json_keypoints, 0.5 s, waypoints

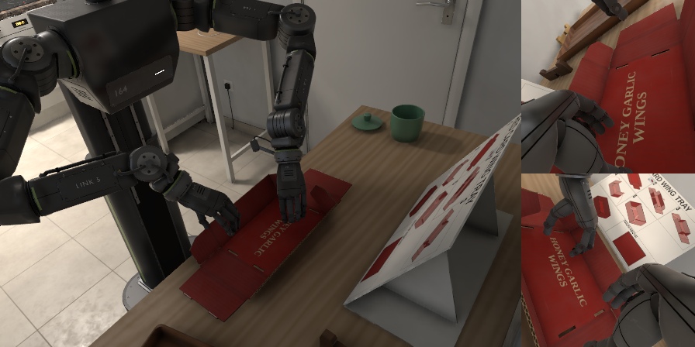R 463 -122 95, 9 4 -100, 86 50 9, 48, tips 13 9 104, 18 69 106, 3 69 105, -10 70 102, -23 72 92. L 514 39 35, 0 1 -100, -63 78 1, 49, tips 12 -9 105, 18 -70 106, 3 -70 105, -10 -70 102, -23 -72 92. Base. Camera 956 -490 682, -55 57 -61, 77 63 -10
{"right": {"points": [452.3, -126.8, 214.7, 433.5, -139.3, 92.0, 492.2, -105.4, 98.5], "thumb": [12.6, 8.6, 104.5], "index": [17.8, 69.3, 105.6], "middle": [2.9, 69.4, 105.3], "ring": [-10.4, 70.1, 102.2], "little": [-23.4, 72.1, 91.8]}, "left": {"points": [515.0, 38.4, 154.8, 493.0, 66.0, 35.1, 535.9, 12.4, 34.6], "thumb": [12.2, -8.7, 104.8], "index": [18.0, -69.9, 105.8], "middle": [3.4, -70.2, 105.0], "ring": [-10.4, -69.9, 102.2], "little": [-23.3, -72.2, 92.1]}, "base": [0.0, 0.0, 0.000]}

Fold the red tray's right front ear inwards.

{"right": {"points": [401.6, -161.0, 211.1, 384.5, -163.7, 87.6, 450.9, -152.5, 96.9], "thumb": [12.5, 8.4, 104.5], "index": [17.8, 69.2, 105.6], "middle": [3.7, 68.8, 104.6], "ring": [-10.4, 70.3, 102.2], "little": [-23.3, 72.0, 91.8]}, "left": {"points": [514.7, 35.6, 120.1, 494.5, 64.4, 0.3, 534.3, 8.4, -0.2], "thumb": [12.2, -8.8, 104.8], "index": [18.0, -69.7, 105.8], "ring": [-10.4, -70.0, 102.2], "little": [-23.2, -72.2, 92.1]}, "base": [0.2, 0.1, 0.000]}
